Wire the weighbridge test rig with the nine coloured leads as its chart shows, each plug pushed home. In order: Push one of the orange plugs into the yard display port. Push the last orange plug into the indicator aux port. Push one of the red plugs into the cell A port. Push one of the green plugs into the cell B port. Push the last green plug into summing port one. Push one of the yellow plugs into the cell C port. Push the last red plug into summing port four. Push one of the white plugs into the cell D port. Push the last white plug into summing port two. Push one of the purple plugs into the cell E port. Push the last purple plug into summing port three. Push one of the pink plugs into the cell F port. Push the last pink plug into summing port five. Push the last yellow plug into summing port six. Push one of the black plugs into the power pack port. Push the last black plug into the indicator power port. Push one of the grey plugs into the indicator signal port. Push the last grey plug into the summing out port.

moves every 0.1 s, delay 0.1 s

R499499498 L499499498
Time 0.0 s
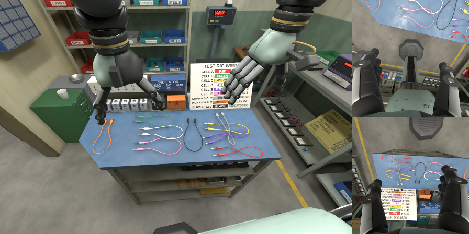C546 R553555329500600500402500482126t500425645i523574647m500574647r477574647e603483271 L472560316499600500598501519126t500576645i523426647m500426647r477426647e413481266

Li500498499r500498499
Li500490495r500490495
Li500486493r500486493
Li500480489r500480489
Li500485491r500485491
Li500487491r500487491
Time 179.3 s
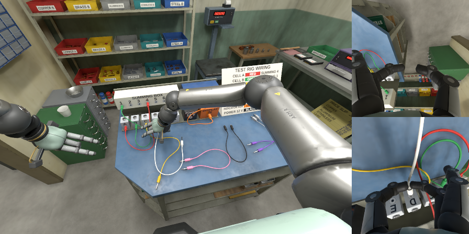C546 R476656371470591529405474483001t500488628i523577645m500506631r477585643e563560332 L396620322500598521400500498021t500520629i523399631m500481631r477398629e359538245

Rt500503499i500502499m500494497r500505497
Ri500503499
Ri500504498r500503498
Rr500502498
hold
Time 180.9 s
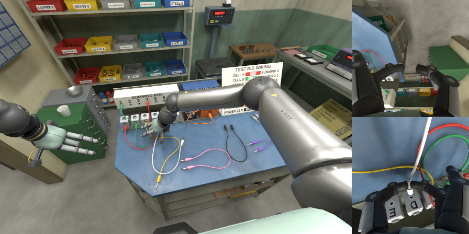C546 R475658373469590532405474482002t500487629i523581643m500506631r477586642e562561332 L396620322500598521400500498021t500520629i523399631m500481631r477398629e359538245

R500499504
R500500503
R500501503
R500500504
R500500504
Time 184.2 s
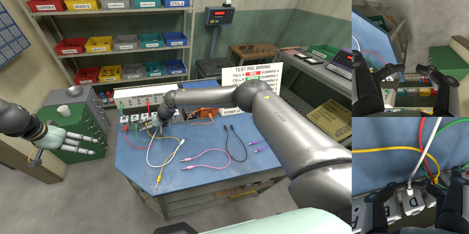C546 R473659384469589533405474481009t500484628i523593637m500511630r477594636e558563332 L396620322500598521400500498021t500520629i523399631m500481631r477398629e359538245

Ri500504497m500505500r500509491
Rt500499500m500501500r500508492
Ri500504496r500507493
Rr500507493
R501498498i500504496r500505494
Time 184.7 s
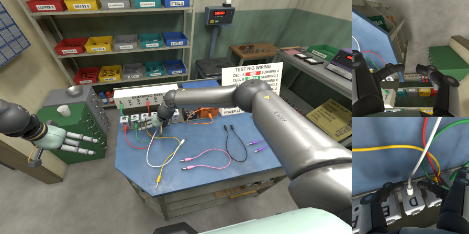C546 R473659384469589533405474481025t500478629i523599632m500520630r477604628e558563332 L396620322500598521400500498021t500520629i523399631m500481631r477398629e359538245

R502495496i500502498r500502498
R503491494r500499500
R503483491r500497503e504489501
R503474487r500496504e507484501
R506465483500501499500i500505495r500497503e509479501
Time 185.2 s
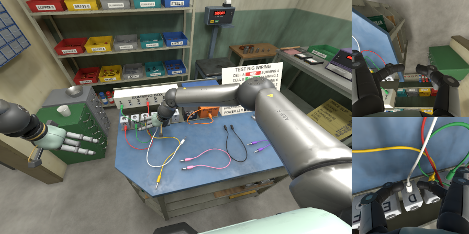C546 R473655381469589533405474481025t500478629i523598634m500520630r477605626e560560332 L396620322500598521400500498021t500520629i523399631m500481631r477398629e359538245

R509460479499502499500e512476501
R514461478498506498500
R520469477497510497500
R529485478496516496500
R536498479495522495500
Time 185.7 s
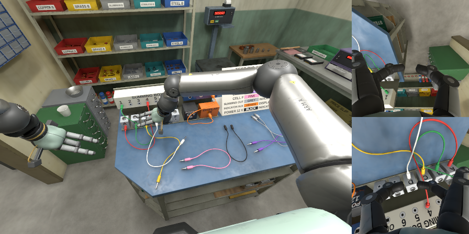C546 R479636371474590534404476489025t500478629i523598633m500520630r477603629e567548332 L396619322500598521400500498021t500520629i523399631m500481631r477398629e359538245

R541506480496526494500i500502498e500497500
R543510480497527493500e495491500
R540514481499525493500e489484500
R536518483500523494500i500503498e483481500
R526523490500516496500e485489500
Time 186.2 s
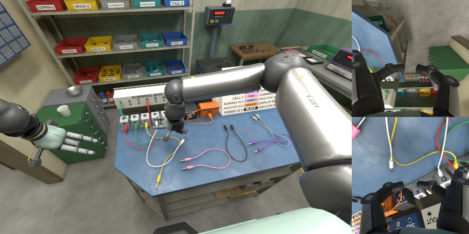C546 R500639360499594535407486534025t500478629i523596635m500520630r477603629e568543332 L396619322500598521400500498021t500520629i523399631m500481631r477398629e359538245

R516528496500509498500i500504497
R509528500500504499500i500505496
R504523501
R502513500
R501504499
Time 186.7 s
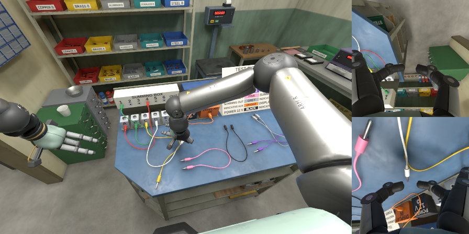C546 R508653358508593535414489549025t500478629i523601630m500520630r477603629e563546332 L396619322500598521400500498021t500520629i523399631m500481631r477398629e359537245

hold
hold
hold
R503501501500501500500
R510509507500505500500
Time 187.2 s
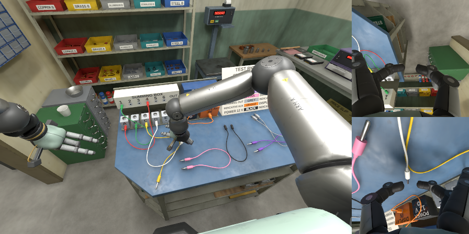C546 R508654358508593535414489549025t500478629i523603629m500520630r477603629e563547332 L396619322500598521400500498021t500520629i523399631m500481631r477398629e359537245

R516517511500508500500
R514521509500506500500
R506519503
R499512495e494507501
R495505491e492502502
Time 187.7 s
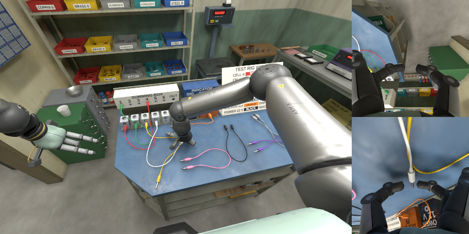C546 R513663362512594534418490556025t500478629i523603629m500520630r477603629e564552332 L396619322500598521400500498021t500520629i523399631m500481631r477398629e359537245

R495504491
R497506493500501501500
hold
hold
R500503498500500500500t500498502
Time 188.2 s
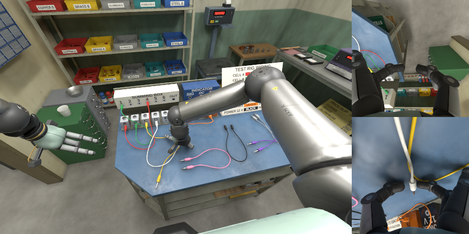C546 R511665359511593534418489557023t500480627i523603629m500520630r477603629e562554333 L396619322500598521400500498021t500520629i523399631m500481631r477398629e359538245

Rt500497503
Rt500499502m500499500
Rt500503502m500495500
hold
hold
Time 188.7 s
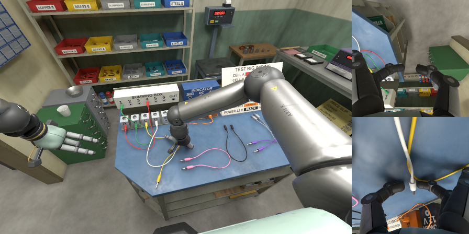C546 R511665359512593534418490557022t500480627i523603629m500519630r477603629e561554333 L396619322500598521400500498021t500520629i523399631m500481631r477398629e359538245

R501503499t500502502m500496501
Rt500502502m500496501
Rm500495500
Rt500503501m500495500
Rt500503501m500495500
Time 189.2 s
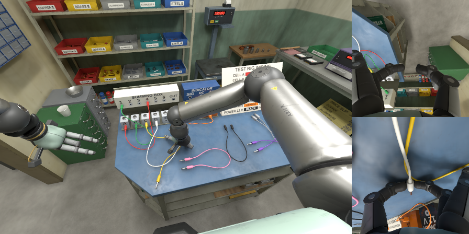C546 R511665359512593534418489557012t500484628i523603629m500514630r477603629e562554333 L396619322500598521400500498021t500520629i523399631m500481631r477398629e359538245

Rt500501499i500499501m500495498
Rt500507496i500496503m500485492r500496503
Rt500513492i500494505m500476484r500494505
R502502499t500515491i500494505m500475482r500494505
R502493499i500494505r500494505
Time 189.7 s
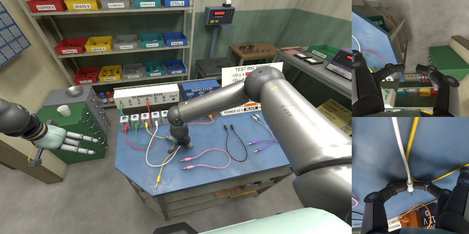C546 R511665359511593534418489557008t500486627i523600632m500511629r477600631e562554333 L396619322500598521400500498021t500520629i523399631m500481631r477398629e359537245

R502481499t500516490i500494505r500494505
R501463500t500515491i500494505m500477484r500493505
R501453499t500511494i500493505m500481489r500493504e506468498
R501467498t500508496i500493505m500486493r500493504e504477498
R501488499t500510494i500496503m500484490r500493504
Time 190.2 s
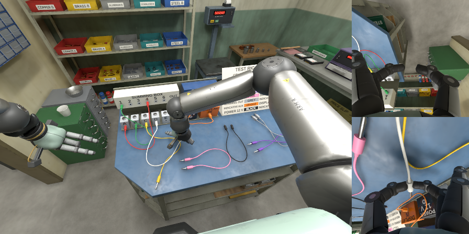C546 R511651359511593534418489557007t500486628i523592638m500511630r477590639e564545332 L396619322500598521400500498021t500520629i523399631m500481631r477398629e359537245

Rt500509494m500485490r500493504
Rt500507496m500488493r500493504
Rr500493503
hold
R502488497499495500500
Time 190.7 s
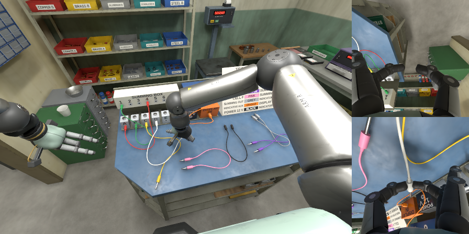C546 R511648359511593534419489557007t500486629i523588641m500511630r477580644e565543332 L396619322500598521400500498021t500520629i523399631m500481631r477398629e359537245

R502469495497486501500
R503455494496480502500t500508495i500501499m500486491
R504451493496477502500
R504451492497477502500t500510494m500484490r500501500e533471486
R503451493498477503500t500512493m500481488e530473484
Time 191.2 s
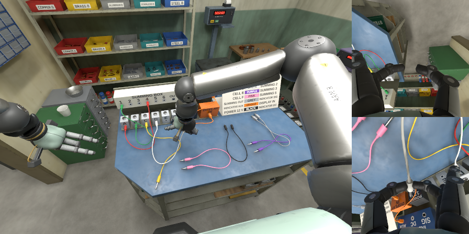C546 R511632357501595531406490534007t500486629i523586642m500511630r477577645e577533328 L396619322500598521400500498021t500520629i523399631m500481631r477398629e359537245

R501463495498483502500t500513492m500479486
R501483497499492501500t500515490m500477483
Rt500514491m500478484r500499500
Rt500511494i500503498m500483489r500497501
Rt500507496m500488493r500497501
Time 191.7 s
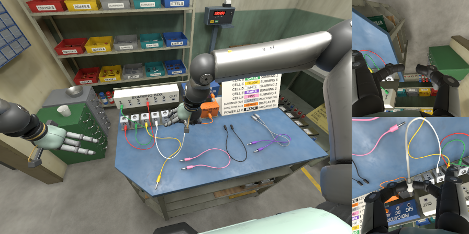C546 R511617355491596528401487510007t500486629i523584643m500511630r477578645e586525323 L396619322500598521400500498021t500520629i523399631m500481631r477398629e359538245

Rr500499501
Ri500504497r500501500
hold
hold
hold
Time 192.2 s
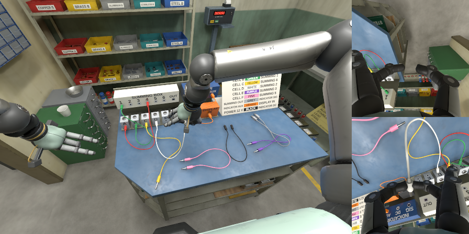C546 R511617355491596528401487510007t500486629i523584643m500511631r477577646e586525323 L396619322500598521400500498021t500520629i523399631m500481631r477398629e359538245

B500501502
B500504513
B501508530
R499499498 B502513546
B502517557
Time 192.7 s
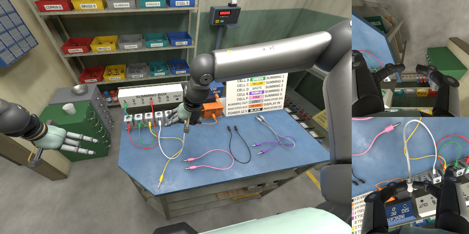C546 R511618355490596528401487510007t500486629i523583644m500511631r477577646e585525323 L396619322500598521400500498021t500520629i523399631m500481631r477398629e357537245

B502518563
B502517560
B502515552
B501511539
L504498500500500501500 B500506523
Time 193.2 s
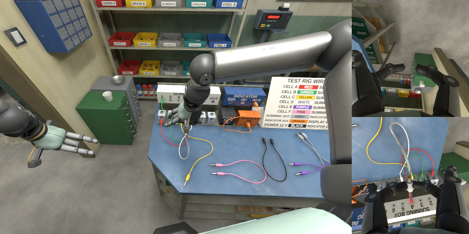C546 R512617354491596528401488510007t500486629i523583644m500511631r477577646e587525323 L396620322500598521400501498021t500520629i523399631m500481631r477398629e360538245

L504498500
hold
hold
hold
hold
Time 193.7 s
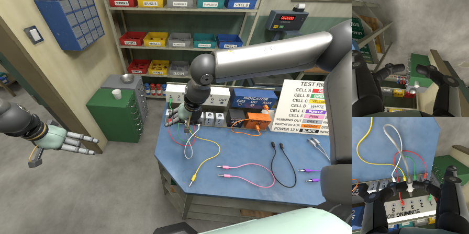C546 R512618355491596528401487510007t500486629i523583644m500511631r477577646e586525323 L396619322499598521400500498021t500520629i523399631m500481631r477398629e358537245

hold
hold
hold
hold
R497502515
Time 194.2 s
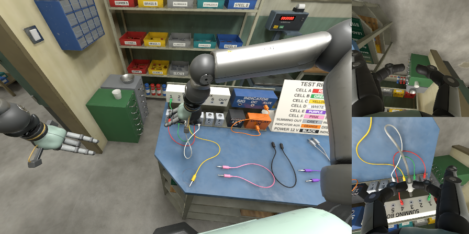C546 R512618355491596528401488510007t500486629i523583644m500511631r477577646e586525323 L396619322500598521400500498021t500520629i523399631m500481631r477398629e359538245

R492505531
R489508543
R488510548t500509494m500485490r500501499e475509510
R488511550t500508495m500486491e471509510
R489512548t500510494m500484489e470511509
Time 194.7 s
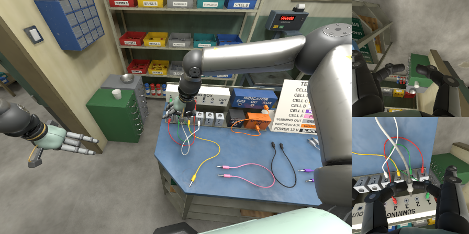C546 R507621372491596527401488511007t500486629i523583644m500511631r477577646e578529327 L396620322500598521400500498021t500520629i523399631m500481631r477398629e359537245

R494514540t500512493m500481488
R498515531t500513491m500479485
R501515522t500515490m500477483
R502513516t500516489m500475481
R502507507t500515490m500477482
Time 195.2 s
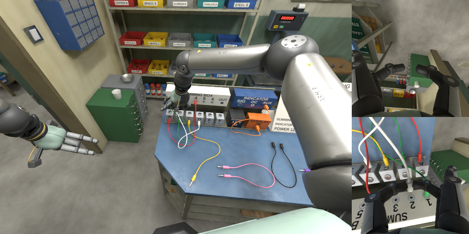C546 R504629392491596527401488510007t500486629i523583644m500511630r477578645e566535330 L396619322500598521400500498021t500520629i523399631m500481631r477398629e359537245

R502502501t500512493i500504497m500481488r500498501
Rt500508496i500504498m500487492r500496502
R501499499t500507496r500498501
Ri500505497
Rr500502499
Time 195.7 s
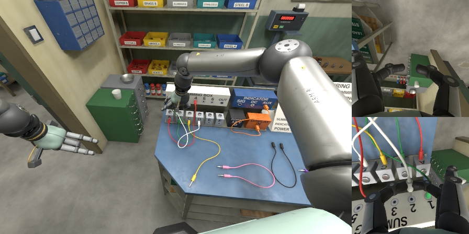C546 R504631395491596528401488510007t500486629i523584643m500511631r477575646e565537331 L396619322500598521400500498021t500520629i523399631m500481631r477398629e359537245

hold
hold
R502499504498500501500
R502499510497500501500
R502499511497500500500
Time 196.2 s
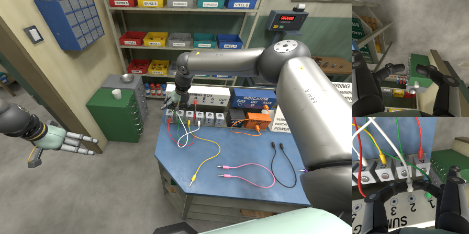C546 R505631396491596526401487511007t500486629i523587642m500511631r477577645e565537331 L396619322500598521400500498021t500520629i523399631m500481631r477398629e359537245

R502499509
R502499508
R502499508
R503499508
R503499508500500501500
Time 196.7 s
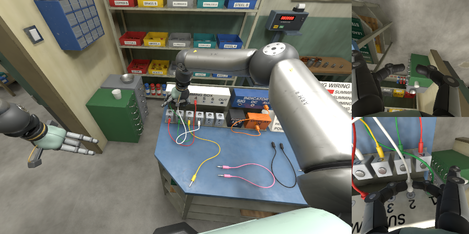C546 R505631402491597524401488511007t500486629i523587642m500510631r477577645e560539332 L396619322500598521400500498021t500520629i523399631m500481631r477398629e359537245

R502499506t500509495i500502499m500485491r500501500
Rt500511493m500483488
R501500500t500513492m500480486
Rt500514491m500478484
Rt500516490m500476482
Rt500516489m500475481
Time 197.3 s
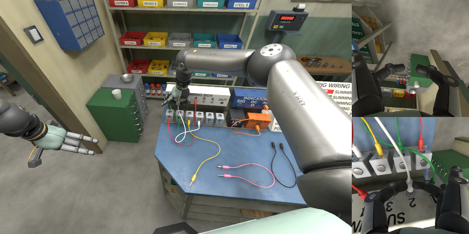C546 R505631404490597524401487511007t500486629i523588640m500511630r477578645e559539332 L396619322500598521400500498021t500520629i523399631m500481631r477398629e359537245

Rt500513492m500480486
Rt500504497m500492496
Rt500499500m500499500
Rm500501500
Rt500499500
Rt500499500m500501500
Rt500497500m500503500
Rt500495500m500504500
hold
Rt500498500
R501499497501501499500t500501500m500500499
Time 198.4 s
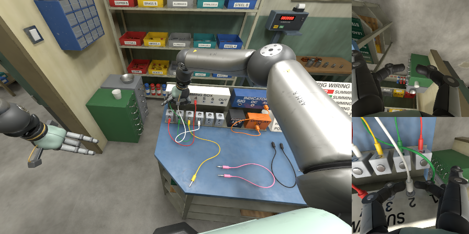C546 R505631404490597524401487511017t500481629i523588640m500515631r477578645e559539332 L396619322500598521400500498021t500520629i523399631m500481631r477398629e359537245

R501499488506502498500m500499500
R500498480511503497500
R501497484509502498500i500506496m500501500r500510495
Ri500510493r500514492
Ri500510492r500517490
